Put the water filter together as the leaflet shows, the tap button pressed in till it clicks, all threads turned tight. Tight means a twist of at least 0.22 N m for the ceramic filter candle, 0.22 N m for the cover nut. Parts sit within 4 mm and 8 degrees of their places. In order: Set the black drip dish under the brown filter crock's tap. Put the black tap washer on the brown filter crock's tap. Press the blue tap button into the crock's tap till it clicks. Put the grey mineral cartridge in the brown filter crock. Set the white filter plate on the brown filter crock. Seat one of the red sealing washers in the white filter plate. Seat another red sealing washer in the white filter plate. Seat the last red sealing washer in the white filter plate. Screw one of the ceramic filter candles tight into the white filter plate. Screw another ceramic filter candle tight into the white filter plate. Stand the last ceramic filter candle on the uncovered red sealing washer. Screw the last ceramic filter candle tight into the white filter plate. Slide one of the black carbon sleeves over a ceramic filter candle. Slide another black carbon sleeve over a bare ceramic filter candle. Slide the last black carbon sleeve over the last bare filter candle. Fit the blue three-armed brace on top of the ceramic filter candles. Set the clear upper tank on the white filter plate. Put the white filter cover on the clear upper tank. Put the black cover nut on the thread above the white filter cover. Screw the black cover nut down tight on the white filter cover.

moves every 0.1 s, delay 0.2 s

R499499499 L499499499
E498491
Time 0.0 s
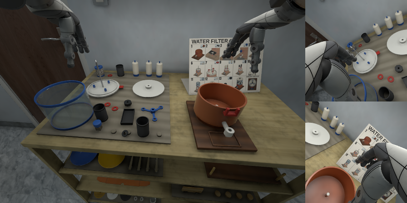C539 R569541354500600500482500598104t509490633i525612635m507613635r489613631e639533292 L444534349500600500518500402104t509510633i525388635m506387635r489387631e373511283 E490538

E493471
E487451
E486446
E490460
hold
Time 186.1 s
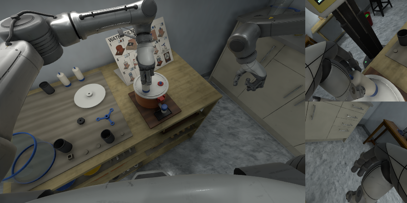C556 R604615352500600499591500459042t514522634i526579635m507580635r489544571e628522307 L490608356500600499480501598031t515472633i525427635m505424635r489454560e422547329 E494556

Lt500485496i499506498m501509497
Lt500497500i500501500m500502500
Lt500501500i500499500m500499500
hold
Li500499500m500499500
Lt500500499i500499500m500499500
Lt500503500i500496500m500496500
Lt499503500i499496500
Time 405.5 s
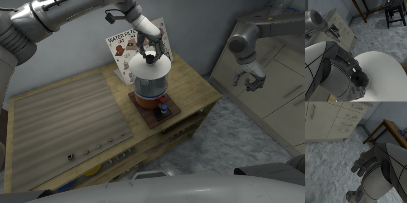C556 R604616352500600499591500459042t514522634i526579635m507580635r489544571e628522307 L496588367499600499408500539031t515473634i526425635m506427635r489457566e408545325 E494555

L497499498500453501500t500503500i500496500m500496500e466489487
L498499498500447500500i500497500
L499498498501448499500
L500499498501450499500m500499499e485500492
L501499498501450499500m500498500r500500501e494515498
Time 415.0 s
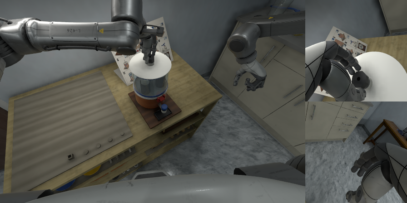C556 R604615352500600499591500459042t514522634i526579635m507580635r489544571e628522307 L496587367502600498482498402039t514476634i526421636m507422635r489457571e403544323 E494555

L499499499500532501500t500498500i500502500m500501500
L498499499501549500500t500492498i499503499m500503499r500500498
L498499498500554499500t501485497i499504498m500505498r500500497
Re499500502 L499499499500554499500t501485497i499506498m500506498r500500497e481493490
L500499499500554499500t500487497i499510498m500507498r500500497
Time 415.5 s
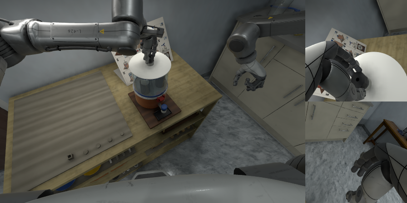C556 R604615352500600499591500459042t514522634i526579635m507580635r489544571e628522307 L496587367500600499460499408032t514475634i526426635m507427635r489457571e399545321 E494555

L500498499500553499500t500488497r500500497
L500498499499552498500t500488497r500500497
L500499498499552498500t500493499i499506499m500504499r500500499
L499499498499553499500t500498500i500501500m500501500r500500501
L499498497499547500500t500500499i500499500m500499500r500500502
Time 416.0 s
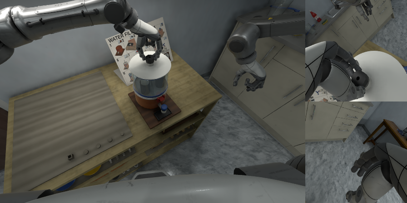C556 R604616352500600499591500459042t514522634i526579635m507580635r489544571e628522307 L496588367498600498401498485028t515472634i525426635m507428635r489457566e397543320 E494555

L500499497499527500500t500501500
L499499497500501500500t500501500i500499500m500499500
L498498498500472501500i500498500m500498500
L497499498500453501500t500503500i500495500m500495500e465490487
L498499498500448499500t499505500m500493500r500500502
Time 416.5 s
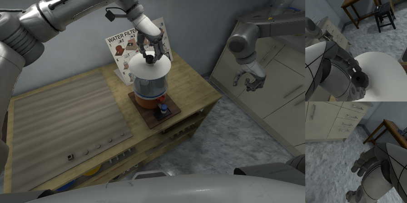C556 R604616351500600499591500459042t514522634i526579635m507580635r489544571e627522307 L496588367499600499410500543032t515474634i525425636m507427635r489457567e409546325 E494555

L499498499501448499500i500496500m500494500r500500503
L500499498501449499500i500499500r500500503e484504492
Re500505501 L501499498501450499500m500499500e495516498
L500500498501448499500m500501500r500500501
L500499498501446499500t500498500i500502500
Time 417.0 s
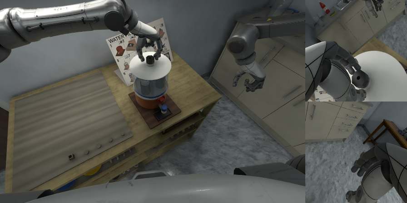C556 R604616352500600499591500459042t514522634i526579635m507580635r489544571e628523308 L496588367499600497412498453044t514479634i525419636m507418635r489457570e394543319 E494556

L500498498502446500500t501495500i500506500m500505500
L500499498502449500500m500508500
L501499499501467500500i500506500m500505500
L500498499501486501500t500501500i500505500m500505500
Lt500498500i500502500m500501500
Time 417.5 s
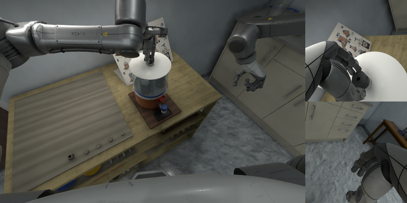C556 R604616352500600499591500459042t514522634i526579635m507580635r489544571e628523307 L496588367502600499490499401036t514476634i525424636m507423635r489457571e404546324 E494556

Lt501492499i499503499m500503499r500500498
L499499498500500500500t501491499r500500497
Lt500493499m500501499r500500497
L499499499500503500500t501491498i500506499m500504499r500500497
L499499499500523500500t501490498i500507499m500505499r500500497
